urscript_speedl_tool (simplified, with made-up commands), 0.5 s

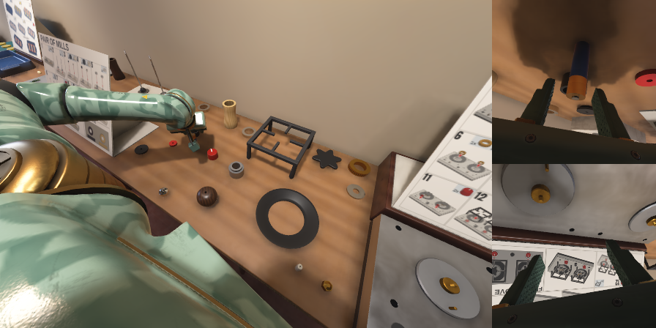R 515 283 -56, -2 80 61, -100 0 -3, 79. L -191 404 496, -10 80 60, -99 0 -17, 48. Base. Head 41 50. Camera 432, 0 77 64, 100 0 0

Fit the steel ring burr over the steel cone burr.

right: speedl(in_tool([0.000, 0.000, 0.000, 0.00, 0.00, 0.00]), a=5)
right: rq_move(72)
left: speedl(in_tool([-0.004, 0.000, 0.025, 0.00, 0.00, 0.00]), a=5)
left: rq_move(143)
set_base([0.000, 0.000, 0.000])
set_head([0.00, 0.00])
